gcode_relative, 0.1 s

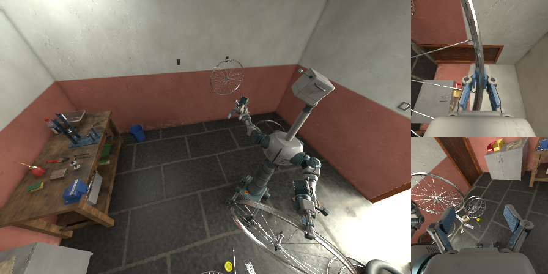R 152 -430 1412, 93 14 -34, 0 -93 -37, 96. L 650 252 1453, 92 39 0, 1 -2 100, 13. Base. Camera 1034 -24 2141, -55 -43 -71, -65 76 3

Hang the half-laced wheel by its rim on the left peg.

T2 G91 G1 X0.0 Y0.0 Z0.0 A0.0 B0.0 C0.0 S0.0
M100 (base) 8.1 -7.9 -1.1
